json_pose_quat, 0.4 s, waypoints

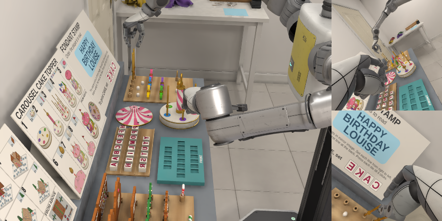R 735 -342 1101, -1 0 -100, 100 5 -1, 10, tips 16 32 134, 17 69 136, 7 47 80, -11 43 71. L 489 299 1138, 9 -33 -94, -25 91 -34, 0, tips 27 -85 102, 31 -119 131, 5 -44 70, -10 -41 63. Base. Camera 560 1314 1768, 1 -86 -51, -100 -3 3
{"right": {"position": [0.735, -0.342, 1.101], "rotation": [0.004, -0.689, -0.724, 0.000], "gripper": 0.010, "thumb": [0.016, 0.032, 0.134], "index": [0.017, 0.069, 0.136], "middle": [0.007, 0.047, 0.080], "ring": [-0.011, 0.043, 0.071]}, "left": {"position": [0.489, 0.299, 1.138], "rotation": [0.024, -0.131, 0.976, -0.172], "gripper": 0.000, "thumb": [0.027, -0.085, 0.102], "index": [0.031, -0.119, 0.131], "middle": [0.005, -0.044, 0.070], "ring": [-0.010, -0.041, 0.063]}, "base": [0.000, 0.000, 0.000]}

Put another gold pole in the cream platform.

{"right": {"position": [0.741, -0.353, 1.059], "rotation": [0.000, -0.689, -0.724, -0.002], "thumb": [0.016, 0.031, 0.134], "index": [0.016, 0.068, 0.136]}, "left": {"rotation": [0.023, -0.131, 0.976, -0.172], "middle": [0.005, -0.043, 0.070]}}
